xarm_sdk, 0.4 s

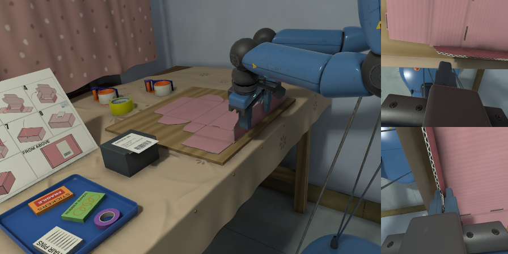R 394 -68 51, 1 0 -100, 100 8 1, 7. L 348 123 75, 19 -24 -95, 3 -97 25, 0. Base. Camera -93 785 434, 65 -64 -41, -73 -67 -11
right.set_servo_cartesian([394.4, -68.0, 51.1, 179.3, 0.0, 94.4])
right.set_gripper_position(65)
left.set_servo_cartesian([348.0, 122.7, 75.0, 165.3, -10.4, 4.6])
left.set_gripper_position(0)
base.move(0.0, 0.0, 0.0)

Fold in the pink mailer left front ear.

right.set_servo_cartesian([394.3, -68.7, 40.0, 180.0, 0.2, 94.2])
right.set_gripper_position(1)
left.set_servo_cartesian([409.5, 115.2, 59.4, 165.3, -7.6, 4.5])
